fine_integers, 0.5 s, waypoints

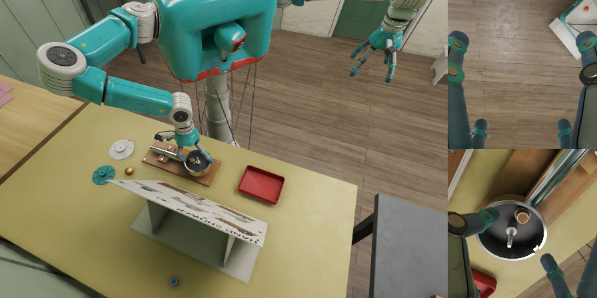R 356 -268 104, 1 0 -100, -55 83 0, 65, tips 0 -39 123, 96 0 108, 0 39 123, -91 0 113. L 467 345 325, 0 0 -100, 0 -100 0, 126, tips 0 73 123, 73 0 123, 0 -73 123, -73 0 123. Base. Camera 860 -362 792, -54 24 -81, 44 90 -2
35649,-26755,10366,-9027,30043,-51,6490,0,-3917,12288,9622,0,10831,0,3913,12313,-9103,0,11300,46724,34479,32547,-31412,2,34,12610,0,7272,12312,7280,0,12308,0,-7278,12309,-7280,0,12308,0,0,0

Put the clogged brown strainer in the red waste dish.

35616,-26801,10164,-9038,30023,-52,4191,0,-2717,12288,9608,0,10902,0,2684,12314,-9632,0,10857,46718,34490,32570,-31416,4,15,12610,0,7273,12311,7280,0,12308,0,-7278,12309,-7280,0,12308,1,-1,1
